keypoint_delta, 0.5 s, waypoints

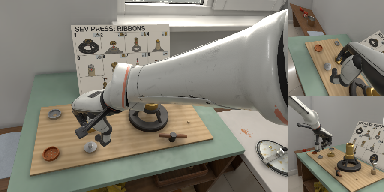R -111 485 356, 2 100 0, -75 1 67, 19, tips 24 37 155, 25 93 156, 9 62 105, -14 57 94, -30 55 84. Camera 559, 7 65 75, 99 -10 0

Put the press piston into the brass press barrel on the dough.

R490510490490500507501499493t500507500i500495500m500500501r500500500l500500500
